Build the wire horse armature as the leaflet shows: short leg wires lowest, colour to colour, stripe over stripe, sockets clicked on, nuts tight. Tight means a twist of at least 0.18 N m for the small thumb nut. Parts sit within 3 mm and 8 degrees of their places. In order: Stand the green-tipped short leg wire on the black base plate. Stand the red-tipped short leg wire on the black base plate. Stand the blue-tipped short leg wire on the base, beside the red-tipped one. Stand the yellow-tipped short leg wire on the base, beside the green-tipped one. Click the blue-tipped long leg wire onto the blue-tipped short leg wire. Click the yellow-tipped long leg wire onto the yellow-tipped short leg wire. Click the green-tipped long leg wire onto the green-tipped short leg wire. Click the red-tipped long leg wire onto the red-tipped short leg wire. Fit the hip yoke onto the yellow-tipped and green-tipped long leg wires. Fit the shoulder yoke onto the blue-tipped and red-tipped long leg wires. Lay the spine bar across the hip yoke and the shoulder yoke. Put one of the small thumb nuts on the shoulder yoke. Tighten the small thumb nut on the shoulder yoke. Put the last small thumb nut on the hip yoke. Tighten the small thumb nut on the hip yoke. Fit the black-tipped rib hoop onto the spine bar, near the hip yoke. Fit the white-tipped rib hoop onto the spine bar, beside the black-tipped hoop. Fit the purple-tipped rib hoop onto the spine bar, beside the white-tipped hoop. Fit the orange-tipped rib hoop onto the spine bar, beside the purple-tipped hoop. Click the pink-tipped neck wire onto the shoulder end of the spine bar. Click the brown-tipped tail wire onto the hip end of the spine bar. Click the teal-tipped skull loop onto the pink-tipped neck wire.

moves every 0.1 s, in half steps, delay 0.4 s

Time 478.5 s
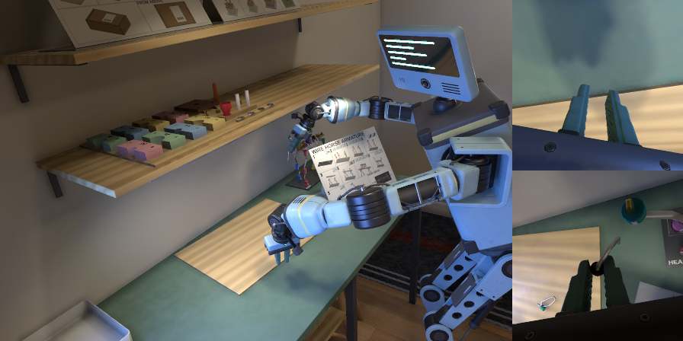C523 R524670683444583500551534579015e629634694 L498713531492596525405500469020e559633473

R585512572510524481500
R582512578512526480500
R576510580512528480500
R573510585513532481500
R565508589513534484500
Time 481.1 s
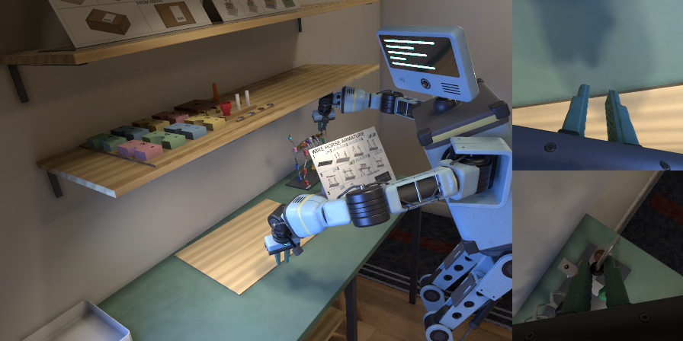C523 R568672755492587550599501514015e646631702 L498713531492597525405500469020e559632473

R499502511
R499506508
R500508503
R500510500
R500508500
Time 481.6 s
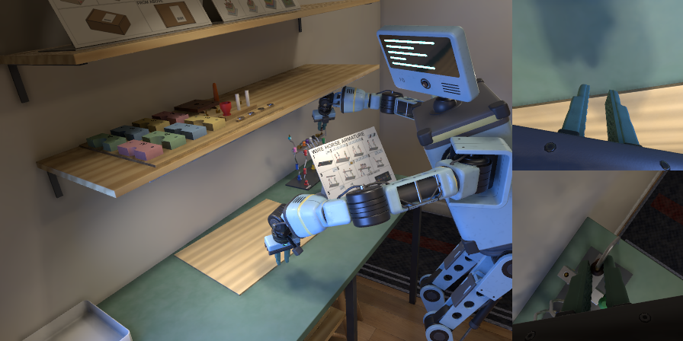C523 R569673758491587549599502515015e645631702 L499713531492597525405500469020e559632473

R500508500
R500506500
R500506500
R500508500
R500508500
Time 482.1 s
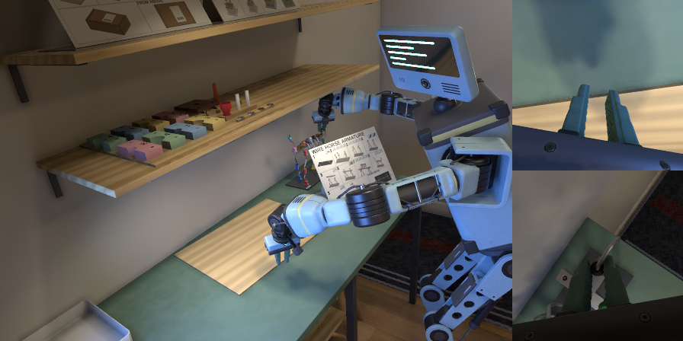C523 R568675759491586549599502515015e645632702 L498713531492597525405500469020e559632473

R500506500
R500508500
R498510501
R498512501
R500516500
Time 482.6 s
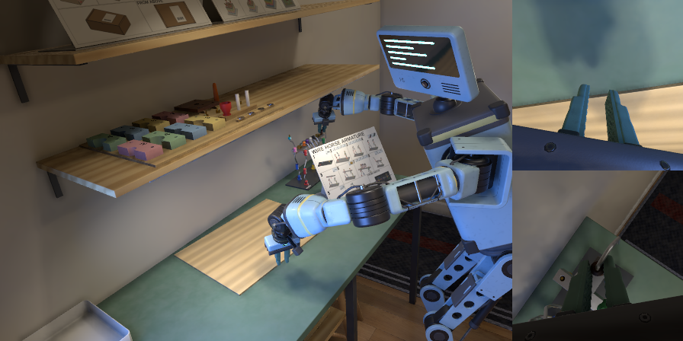C523 R569677759491587549599502515015e645632702 L498713531492597525405500469020e559632473

R500520500
R498524501
R498502501499500498500
R498500501499500498500
hold
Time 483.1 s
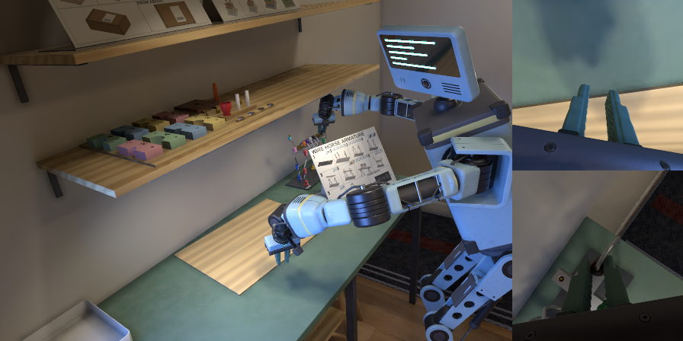C523 R569678759491586550599502515015e645633702 L499713531492596525405500469020e559632473

hold
hold
R498500501500500500517
hold
hold
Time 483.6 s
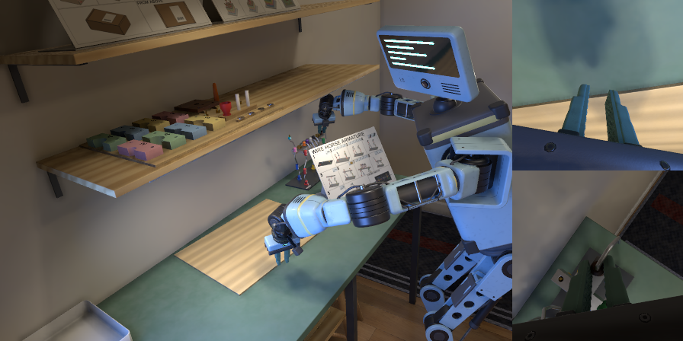C523 R569678759491586550599502514015e645633702 L499713531492597525405500469020e559632473

hold
R502490493
R503470482
R501458470498494501500
R494464458497480505500
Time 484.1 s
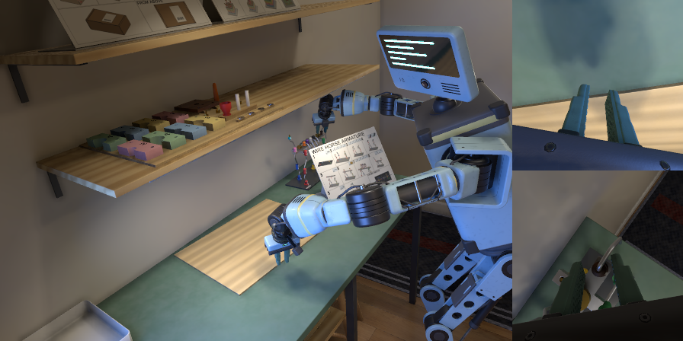C523 R568678759491586550599502514032e645633702 L498713531492596525405500469020e559632473

R487478453495468507500
R484494456495464507500
R483504460494464508500
R482508463494464508500
R482504463495464509500
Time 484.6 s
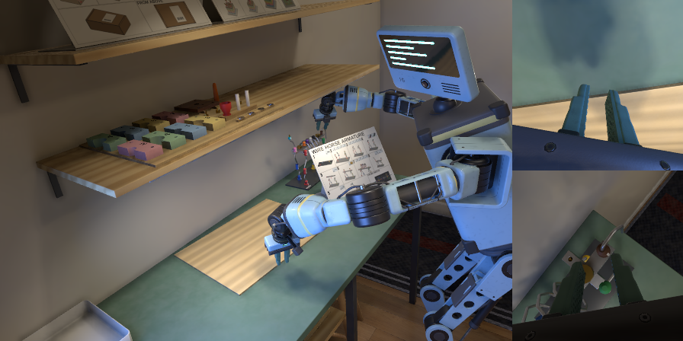C523 R568671753486586548598504521032e649631703 L498713531492596525405501469020e559632473

R481504461495462509500
R481506461494462508500
R482506463494464508500
R484506461494464508500
R484504459495462509500
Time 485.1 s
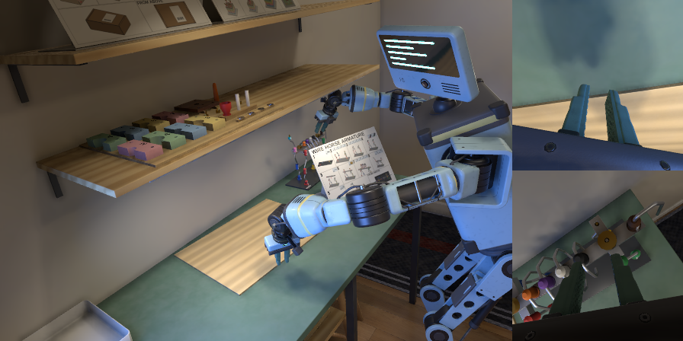C523 R564670742466587536585512551032e658632705 L498713531492596525405501469020e559632473

R484504459495462509500
R484504461495464507500
R484504461495464507500
R484502459495464509500
R486498457496464511500
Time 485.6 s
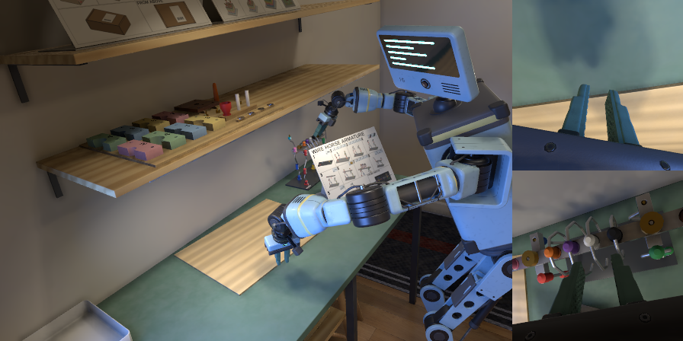C523 R559672730449585515558522578032e662633706 L498713531492596525405500469020e559632473

R486496457497464513500e500500500
R486494457499464514500
R485490460501464514500
R487490459501464514500
R486484457501466517500
